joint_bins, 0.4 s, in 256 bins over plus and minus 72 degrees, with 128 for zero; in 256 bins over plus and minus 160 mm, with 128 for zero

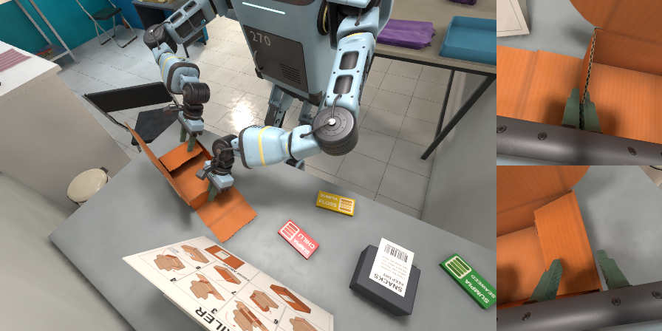R joints 89 25 -97 104 40 -83 96, 508 -90 84, 49 -10 -87, -18 -98 1, 54. L joints 83 29 -95 88 36 -58 69, 582 125 23, 54 -7 -84, -14 -99 -1, 3. Torso joints 470. Base. Camera 701 539 700, -36 -48 -80, -70 70 -11

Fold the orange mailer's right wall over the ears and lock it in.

123 127 125 113 124 141 124 126 128 128 128 128 128 128 128 0 128 128 128 128
